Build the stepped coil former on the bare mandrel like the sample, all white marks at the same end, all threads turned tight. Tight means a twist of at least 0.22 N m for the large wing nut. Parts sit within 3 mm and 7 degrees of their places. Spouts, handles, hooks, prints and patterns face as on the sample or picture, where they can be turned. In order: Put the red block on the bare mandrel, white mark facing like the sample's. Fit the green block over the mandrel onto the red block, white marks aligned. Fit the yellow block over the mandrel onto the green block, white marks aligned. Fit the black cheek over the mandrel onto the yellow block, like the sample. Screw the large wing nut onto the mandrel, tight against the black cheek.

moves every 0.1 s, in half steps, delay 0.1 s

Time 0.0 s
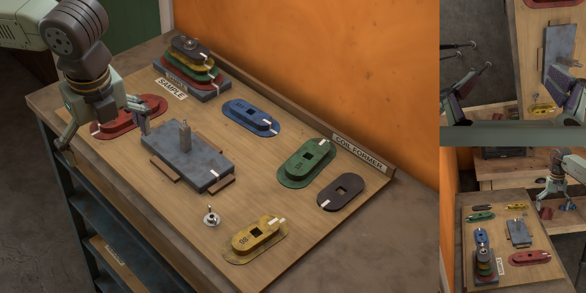C544 R456649407501599511581493558120e372608431

hold
B503497500
B511489500
B520480500
B525476501
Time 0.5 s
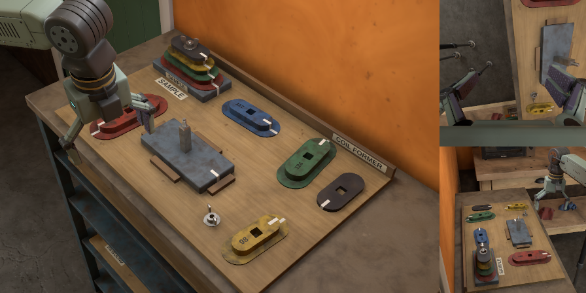C544 R461649409502599511581492558120e378609433

B521479501
B512489500
hold
hold
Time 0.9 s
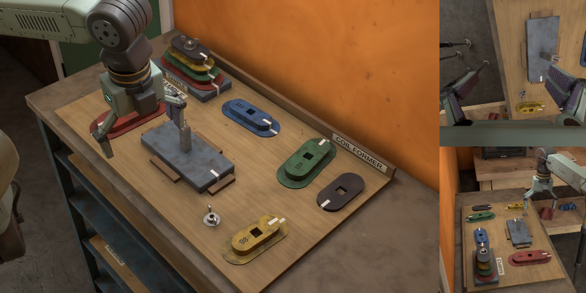C544 R470649412501599511581493558120e386608436

hold
hold
hold
R500500502500502500460
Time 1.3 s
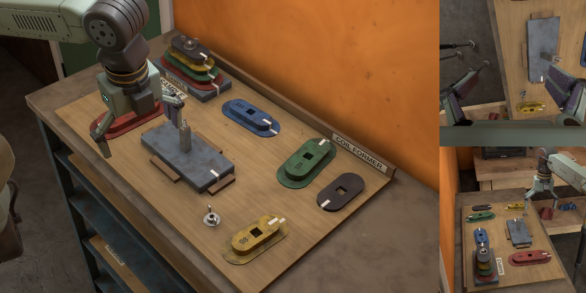C544 R469649412501599511581493558120e385608436

R498500508502506500460
R494500515501514502460
R489502530503528505463
R483506547507540506500
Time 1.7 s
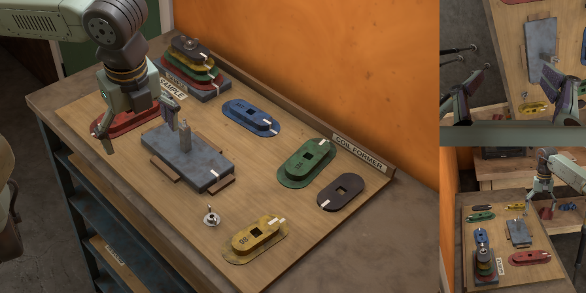C544 R468649415501599512586493551101e385610437

R478508561511552507500e466526498
R474508570513562507500e451512482
R472508576515568506500e441516478
R474510576516568504500e438520475
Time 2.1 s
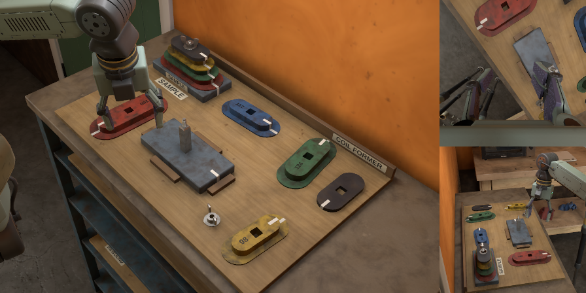C544 R463651428503598518599495511076e378616437

R474510576516568502500e435520469
R472508576516568500500e435534471
R472508576517568498500e443560481
R475506574517566496500
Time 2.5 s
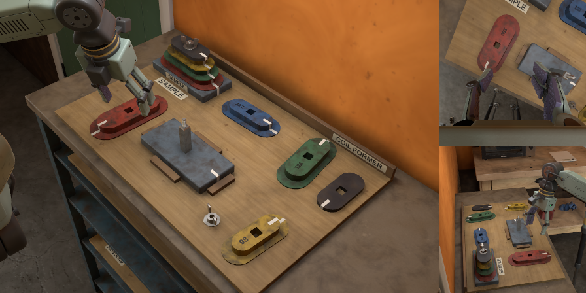C544 R457653445514596525592497461076e365621431

R479504563513558495500
R484502552511548496500
R488502536509534498500
R493502521505520497500
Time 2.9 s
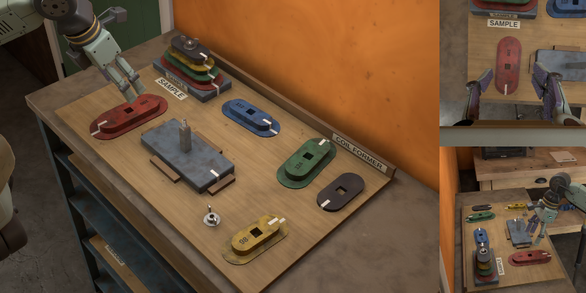C544 R453654458527593525569499428076e357637429

R498504510502508499500
R499506504
R500506500
hold
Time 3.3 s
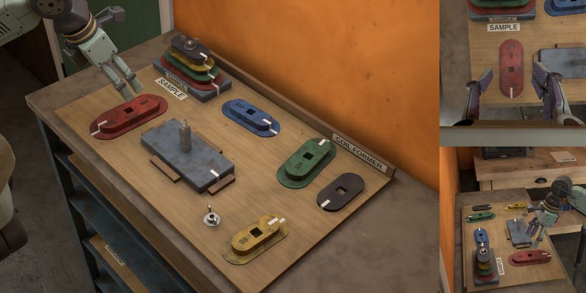C544 R452655460530592525565500424076e356640429

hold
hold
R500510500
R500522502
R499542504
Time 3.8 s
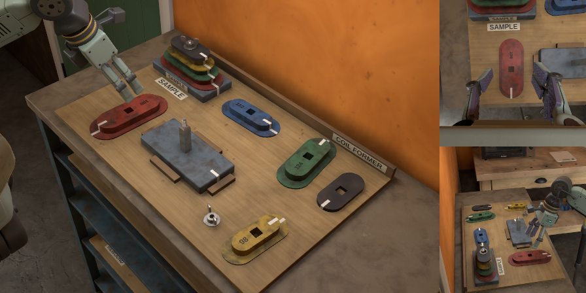C544 R452656460530592525565500424076e355641428

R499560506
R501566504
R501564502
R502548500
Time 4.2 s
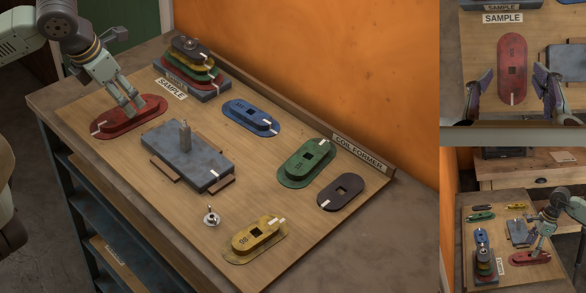C544 R452669461530592525565500424076e353650427

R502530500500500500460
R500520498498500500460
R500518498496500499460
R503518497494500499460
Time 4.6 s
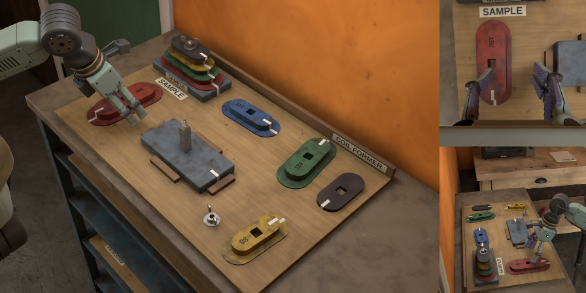C544 R452673462529592528565502424075e353651426

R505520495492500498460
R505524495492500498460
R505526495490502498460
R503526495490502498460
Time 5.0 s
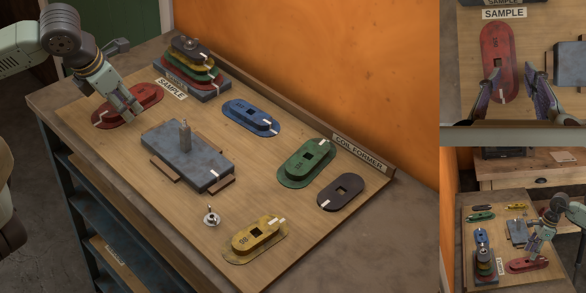C544 R452672462529591530565504425040e353650426

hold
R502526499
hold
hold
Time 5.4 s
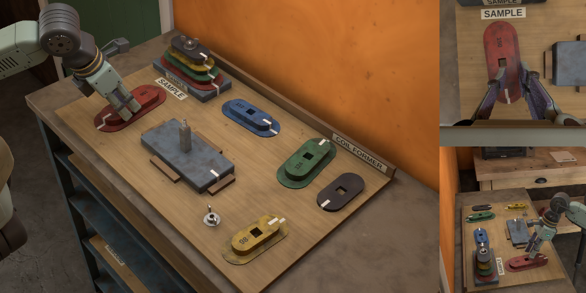C544 R452672461529591529565503424025e353650426

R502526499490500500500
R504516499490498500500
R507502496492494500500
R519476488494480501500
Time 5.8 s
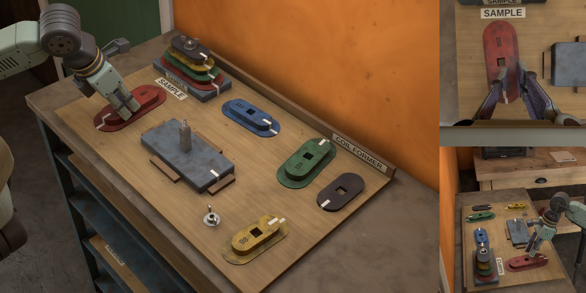C544 R453672461529591528567502426007e353650427

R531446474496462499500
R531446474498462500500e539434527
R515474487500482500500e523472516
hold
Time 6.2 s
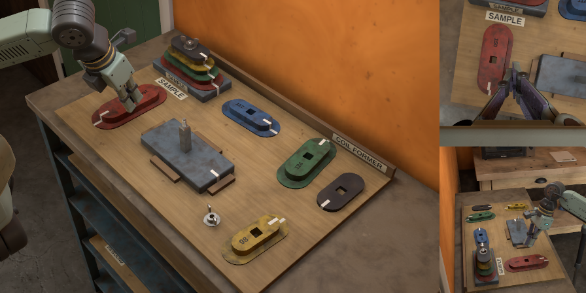C544 R458663456522592532582500443000e360638432

hold
R494494507500504500540
R487488520500506500540
R475484535500512500540
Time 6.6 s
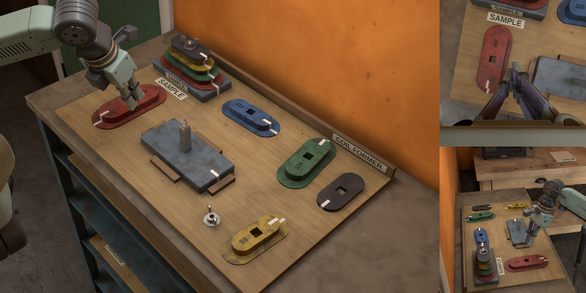C544 R458662457522592532582500443000e360638432

R471484545498518500540
R473490539498516500540
R482498525500510500540
R493502513502504500540
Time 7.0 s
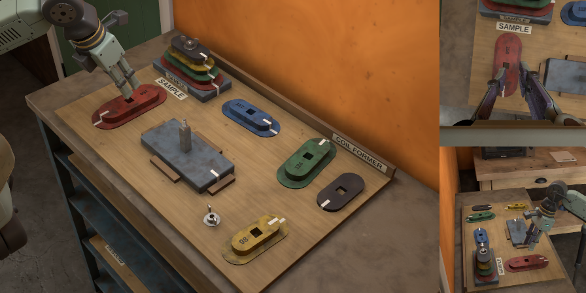C544 R452659465526592528575499434030e357641430

R499506506500502500537
R500506500
hold
hold
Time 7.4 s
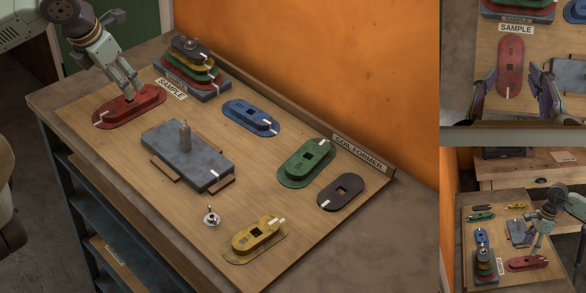C544 R451660467527592528574499432066e356643429

hold
R500506502500502500500
R499516506500506500500
R498530510500508500500
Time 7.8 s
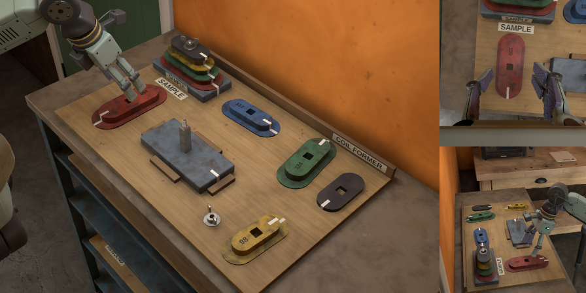C544 R451660467527592528573499432076e356643429

R499540512502510500500
R501546513502508500500
R504546509500504500500
R503536505
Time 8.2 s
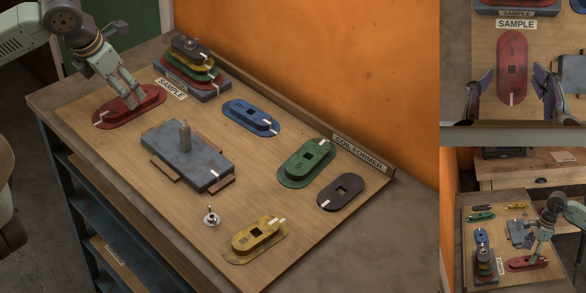C544 R451668469528592527569500427076e355649429

R501520502500500500460
R502508500500500500460
R500502500500500500460
R500500500500500500460
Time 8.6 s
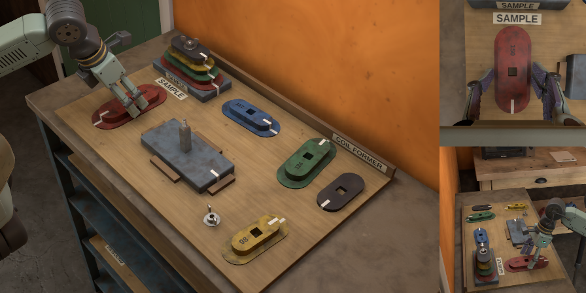C544 R452674470528592526568500427066e355652428

R500500500500500500460
R500500500500500500460
R500500500500500500490
R500500500500500500490
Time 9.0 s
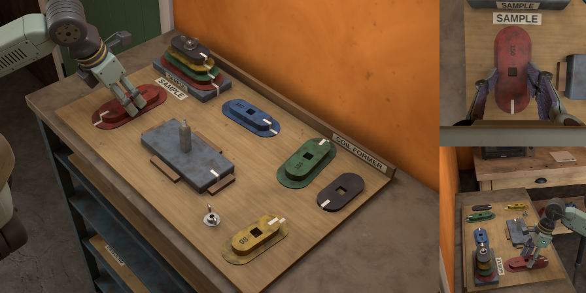C544 R452674470528592526568500427056e355652428

R500498498500500500490
R503490495500496500500
R510478490500488500500
R521460478500474500500
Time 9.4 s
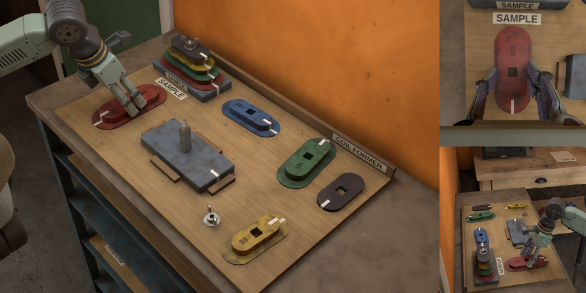C544 R452673470528592526569500428056e355651429

R533444464500460500500
R541432454500448500500
R550428446500438500500e563368519
R553432440500432500500e578358510
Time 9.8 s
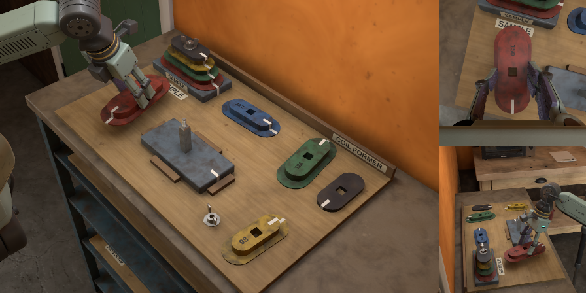C544 R458662463519592533587500450056e362637434

R555436439500430500500e595372508
R557442439500430498500e608404511
R558448435500426498500e618414505
R559460433500424500500e619420493
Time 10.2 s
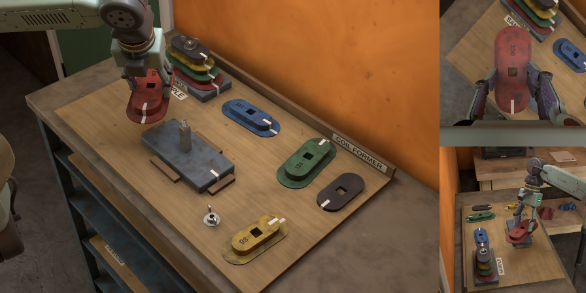C544 R470648449500592539600500500056e383610436

R559472433500426500500e617438490
R555494439500432500500e608466496
R544514451500442500500e587492504
R528522467500462498500e556504505
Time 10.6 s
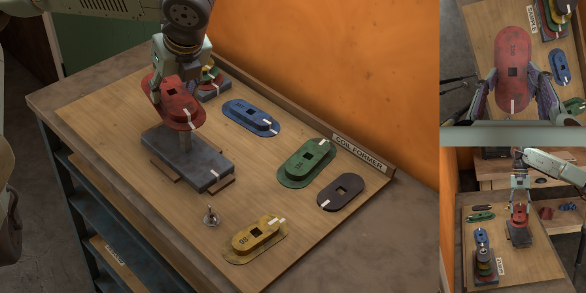C544 R483643435479592533586501552056e408597434

R517520481500478498500e528506504
R506516493
R500512498
R500508500
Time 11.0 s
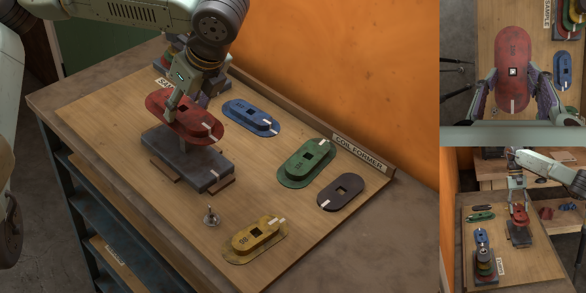C544 R487647430473592529574500568056e416597435

R500504500
hold
hold
hold
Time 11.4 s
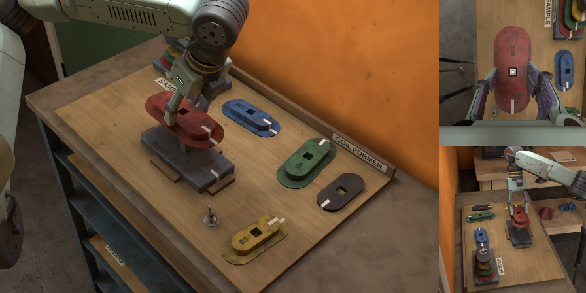C544 R487648430474592529574500568056e416598436

R500508498
R502518499
R502524499
R500524500
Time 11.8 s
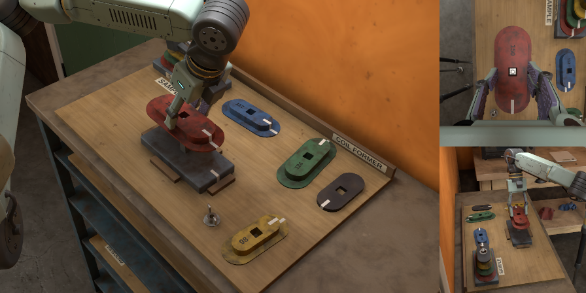C544 R488652430474592529574500568056e417599436

R500522500
R500524500
R500534500
R500546500
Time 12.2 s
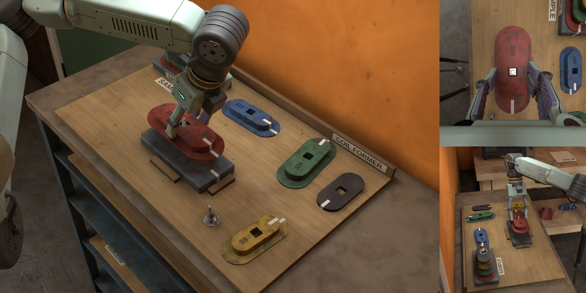C544 R487658430474592529574500568056e417601438

R500548498
R500548498
R500534498
R500522500
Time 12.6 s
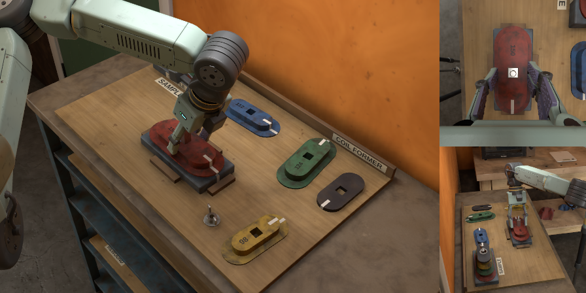C544 R487668430473592529574500568056e418604439

R500510500
hold
hold
R500510500500498500510
R500510500500498500509e501510506
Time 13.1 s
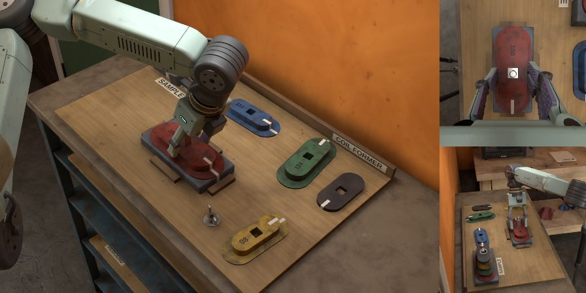C544 R488668430474592529574500568056e418604440

hold
hold
hold
hold
R500496500500500500509
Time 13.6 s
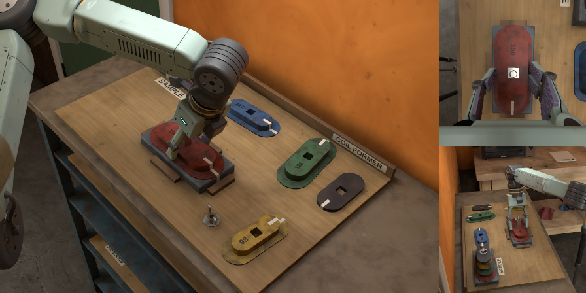C544 R488669430474592529573500568064e418606440

R500484500
R500462500500502500500
R502438500500504500496
R512428501500508502500
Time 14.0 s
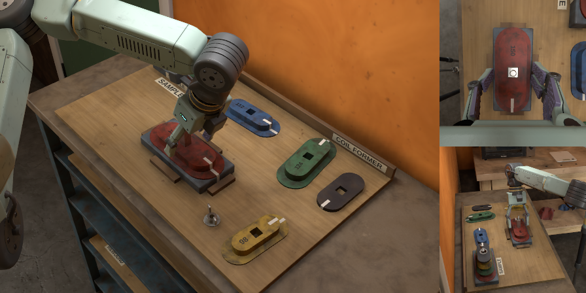C544 R488665430474592529574499568074e418604439

R527430498500518502500
R548446497500534500500
R569466495500550500500
R586488493502562500500
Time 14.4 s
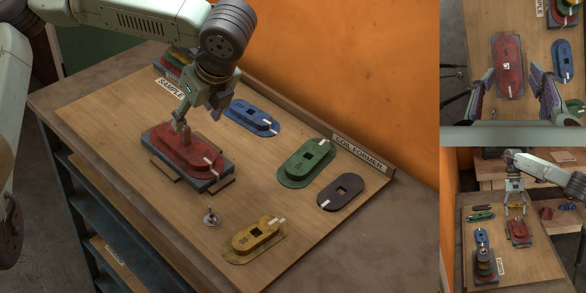C544 R495650430480592533586500552066e423599436

R594508493502570500500e555528509
R598524492502572500500
R598534492502570499500
R596538492502570499500
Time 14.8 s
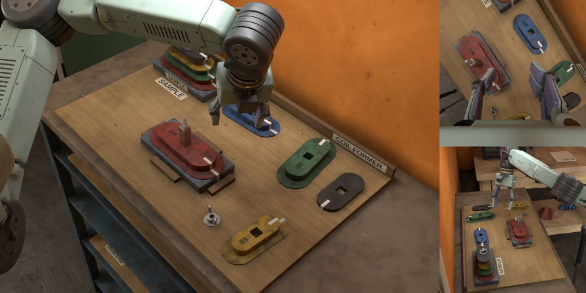C544 R513651428495592539600501509066e433604438

R594538491500570498500
R590536492500566498500
R582532492500560498500
R563524492501548496500
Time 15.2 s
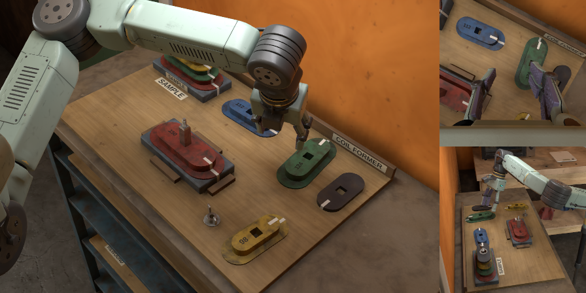C544 R534659426515592537591501459066e442612439

R542514495501532496500
R523510499500518498500
R510508500
R502506500
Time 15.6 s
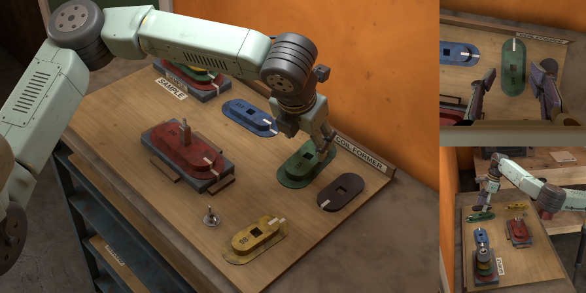C544 R544663425525591532578500437066e445616440

hold
hold
R500510500
R501522502500502500500
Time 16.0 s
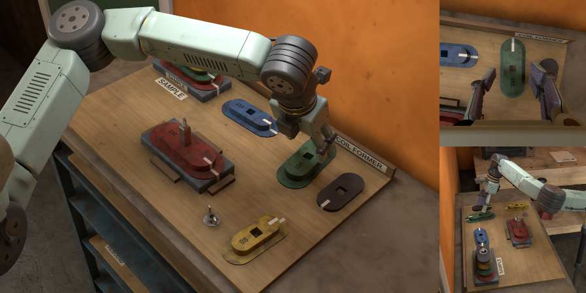C544 R544663425526591532577500437066e445617440

R505536505
R506544508
R505538505
R503526503498500500460
